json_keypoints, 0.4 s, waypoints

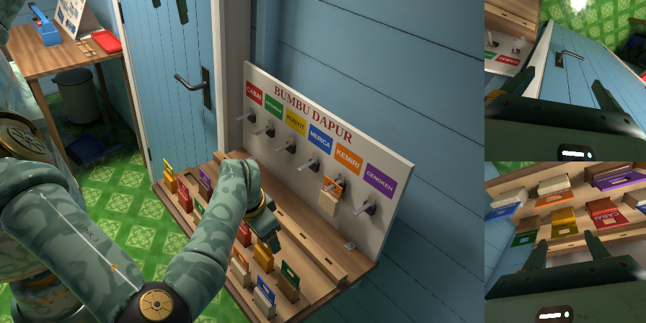R 441 -372 123, 32 -1 -95, 1 100 0, 71. L 522 164 445, 18 14 -97, -16 98 11, 110. Base. Camera 98 -777 780, 44 63 -64, 82 -57 0
{"right": {"points": [402.5, -370.9, 236.7, 439.9, -417.2, 122.9, 441.1, -325.9, 122.8]}, "left": {"points": [500.2, 147.0, 561.7, 511.4, 227.6, 452.2, 532.3, 100.1, 437.6]}, "base": [0.0, 0.0, 0.000]}

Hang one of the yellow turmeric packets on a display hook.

{"right": {"points": [400.9, -371.7, 167.3, 437.9, -417.9, 53.4, 439.0, -326.6, 53.3]}, "left": {"points": [500.2, 146.9, 561.8, 511.4, 227.6, 452.3, 532.3, 100.1, 437.7]}, "base": [0.2, 0.0, 0.000]}
